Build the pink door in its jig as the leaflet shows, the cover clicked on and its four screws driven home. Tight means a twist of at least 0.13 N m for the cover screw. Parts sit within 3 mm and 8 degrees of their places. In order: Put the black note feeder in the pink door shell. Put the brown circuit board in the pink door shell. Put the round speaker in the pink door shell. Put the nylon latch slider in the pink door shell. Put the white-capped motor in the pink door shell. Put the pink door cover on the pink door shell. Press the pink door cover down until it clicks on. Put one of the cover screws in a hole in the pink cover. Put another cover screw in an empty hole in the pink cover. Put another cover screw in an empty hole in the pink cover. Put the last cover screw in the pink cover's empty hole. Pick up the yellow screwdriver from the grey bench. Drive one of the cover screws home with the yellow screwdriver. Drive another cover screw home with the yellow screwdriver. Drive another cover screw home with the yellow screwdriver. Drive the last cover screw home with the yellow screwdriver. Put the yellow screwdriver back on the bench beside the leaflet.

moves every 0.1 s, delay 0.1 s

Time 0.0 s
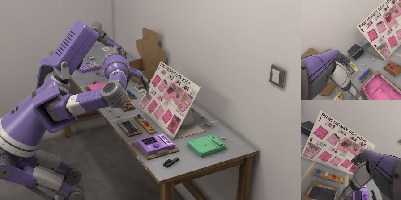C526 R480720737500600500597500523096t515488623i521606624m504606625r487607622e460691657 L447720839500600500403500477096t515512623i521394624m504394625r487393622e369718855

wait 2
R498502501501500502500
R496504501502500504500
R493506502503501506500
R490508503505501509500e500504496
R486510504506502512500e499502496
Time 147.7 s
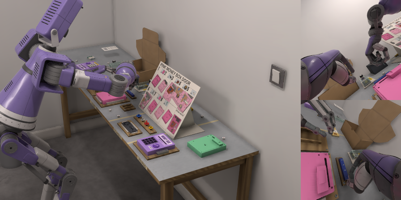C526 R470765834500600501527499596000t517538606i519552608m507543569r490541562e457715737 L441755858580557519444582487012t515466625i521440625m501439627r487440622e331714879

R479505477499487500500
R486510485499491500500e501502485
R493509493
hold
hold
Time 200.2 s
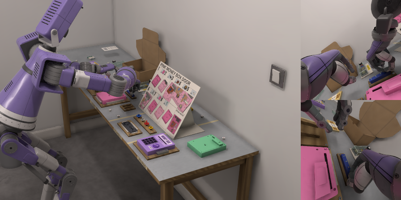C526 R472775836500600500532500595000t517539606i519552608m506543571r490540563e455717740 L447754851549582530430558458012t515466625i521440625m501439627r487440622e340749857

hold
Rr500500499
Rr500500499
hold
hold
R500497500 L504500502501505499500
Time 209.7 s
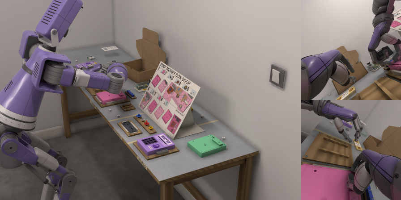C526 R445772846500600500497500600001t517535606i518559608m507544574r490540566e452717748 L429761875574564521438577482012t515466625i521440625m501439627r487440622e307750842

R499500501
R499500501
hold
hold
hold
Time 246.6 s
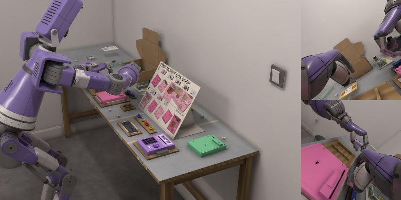C526 R457767842495597524453477585000t517540606i519553608m507544569r490541561e454719739 L435758875560571537439570463012t515466625i521440625m501439627r487440622e317755842

R521501492510523505500
R521502492509522505500e503505471
R519504492509520504500e503503476
R517506493508517503500e501503481
R514509494506513503500 L500500500
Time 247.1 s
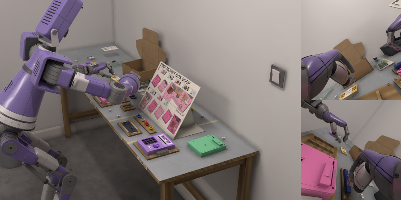C526 R468768838500591541492459591000t517540606i519553608m507544569r490541561e456723725 L435758875560571536440571463012t515466625i521440625m501439627r487440622e317755842

R514510495505511503500
R509511496503507502500
R504511498
R501507500500501500500
hold
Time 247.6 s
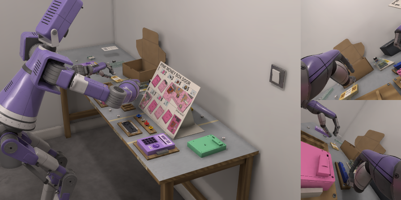C526 R473773837503588547506453588000t517540606i519553608m507544569r490541561e455726723 L435758875560571536440571463012t515466625i521440625m501439627r487440622e317755842

hold
hold
hold
R499501501
hold
R500502500
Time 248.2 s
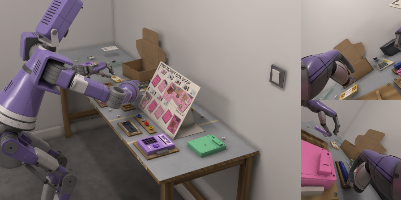C526 R473773837503589546506453588000t517540606i519553608m507544569r490541561e454726723 L435758875560571536440571463012t515466625i521440625m501439627r487440622e317755842

hold
hold
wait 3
R500501500
hold
hold
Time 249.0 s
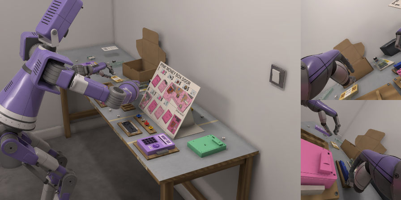C526 R473774837503589546506453588000t517540606i519553608m507544569r490541561e454726723 L435758875560571536440571463012t515466625i521440625m501439627r487440622e317755842

hold
R500501500
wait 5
R500501500
hold
hold
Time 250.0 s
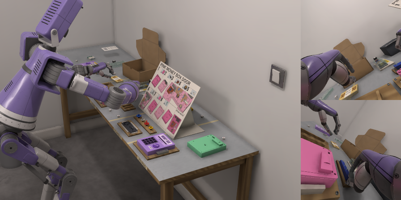C526 R473774837503589546506454588000t517540606i519553608m507544569r490541561e454727723 L435758875560571536440571463012t515466625i521440625m501439627r487440622e317755842

hold
R500501500
hold
hold
hold
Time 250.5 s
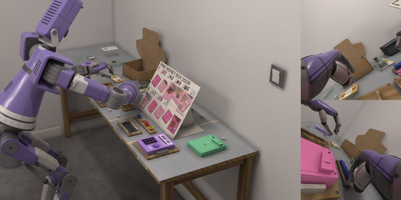C526 R473774837503589546506453588000t517540606i519553608m507544569r490541561e454727723 L435758875560571536440571463012t515466625i521440625m501439627r487440622e317755842

hold
hold
hold
R501501500
hold
hold
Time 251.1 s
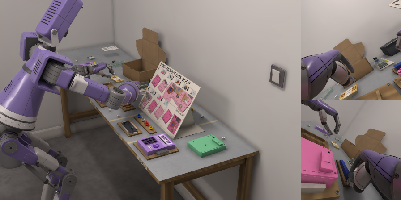C526 R473775837503589546506453588000t517540606i519553608m507544569r490541561e454727724 L435758875560571536440571463012t515466625i521440625m501439627r487440622e317755842

hold
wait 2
Rt500501499i500499499
Rt501500500i500499500
Rt500499500i500501500
Rt500498500i500502500
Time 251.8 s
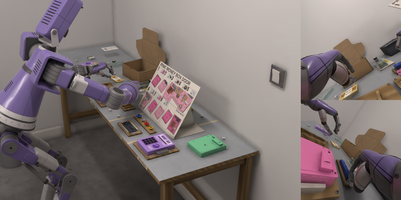C526 R473775837503589546506453588000t518540606i519553608m507544569r490541561e454727724 L435758875560571536440571463012t515466625i521440625m501439627r487440622e317755842

Rt500497500i500503500
Rt500496500i500504500
Rt500495500
Rt500495501
hold
hold
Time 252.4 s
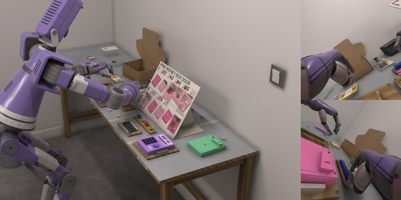C526 R473774837503589546506453588001t518535606i519558608m507544569r490541561e454727724 L435758875560571536440571463012t515466625i521440625m501439627r487440622e317755842

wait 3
R499500500t499498502
R500498500
R500494501499500500500
R500492501496501500500
R500493501491502501500t500502500i499502500m500500502r500500502e509479508
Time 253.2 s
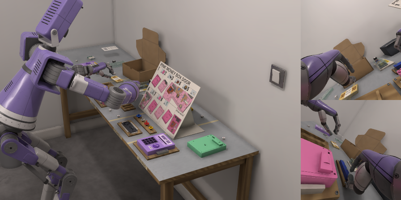C526 R473773837503589545506455589003t517533607i519558608m507544569r490541561e455724724 L435758875560571536440571463012t515466625i521440625m501439627r487440622e317755842

R501495501486502502500t500502499i499501500m500500503r500500503
R502494501481503502500t501502499m500500504r500500504
R502494501479504502500
R502493501479504502500
R502495501482503502500
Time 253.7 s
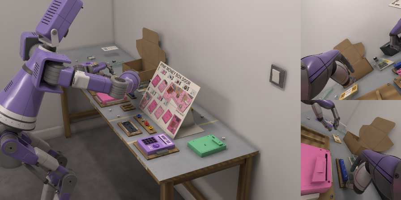C526 R473770836501599517512483598002t518535607i518559608m507544573r490541565e458713734 L435758875560571537440571463012t515466625i521440625m501439627r487440622e317755842

R501496501487502501500
R500499500492501500500
hold
hold
hold
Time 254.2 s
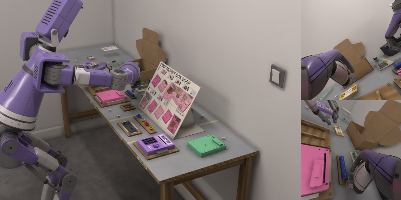C526 R474769836500600500515500599002t518535607i518559608m507544574r490541566e458709740 L435758875560571536440571463012t515466625i521440625m501439627r487440622e317755842

R496503507
R492507513
R490510514
R492510510
R495509506
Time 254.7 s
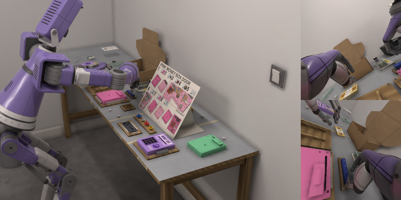C526 R471772840500600500515500599002t518535607i518559608m507544574r490541566e455711745 L435758875560571536440571463012t515466625i521440625m501439627r487440622e317755842

R499508502
R500505501
R500502500
hold
hold
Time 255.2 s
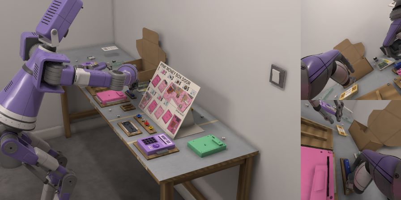C526 R470775841500600500515500599002t518535607i518559608m507544574r490541566e455712746 L435758875560571536440571463012t515466625i521440625m501439627r487440622e317755842

R500501500
hold
R500501500
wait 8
Rt500504500i501494500
hold
Ri501494499
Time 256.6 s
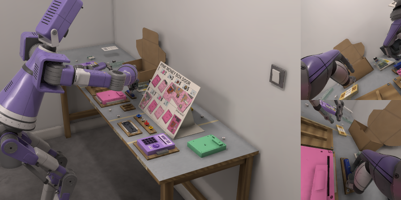C526 R470775841500600500515500599000t518537607i519556609m507544574r490541566e455713746 L435758875560571536440571463012t515466625i521440625m501439627r487440622e317755842

Rt500502500i500496499
Rt500498499i500498499
Rt500499499m500500498r500500498
Rt500502499i500497499m500500497r500500497
Rt500502499
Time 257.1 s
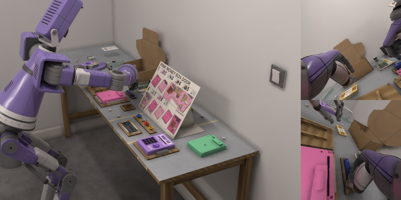C526 R470775841500600500515500599000t518537606i519552608m507544573r490541565e455712746 L435758875560571536440571463012t515466625i521440625m501439627r487440622e317755842

Rm500500498r500500498
hold
hold
Ri500498499
hold
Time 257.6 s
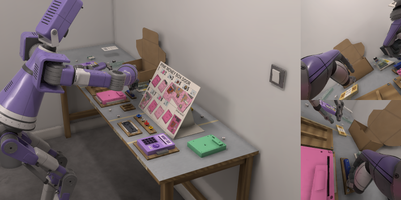C526 R470775841500600500515500599000t517537606i519551608m507544570r490541562e455713746 L435758875560571536440571463012t515466625i521440625m501439627r487440622e317755842

hold
hold
hold
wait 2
R501500500
hold
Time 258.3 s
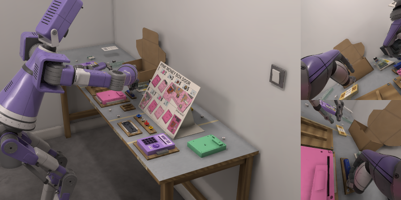C526 R470775841500600500515500599000t518537606i519551608m507544570r490541562e455712746 L435758875560571536440571463012t515466625i521440625m501439627r487440622e317755842

hold
R500500501
hold
hold
hold
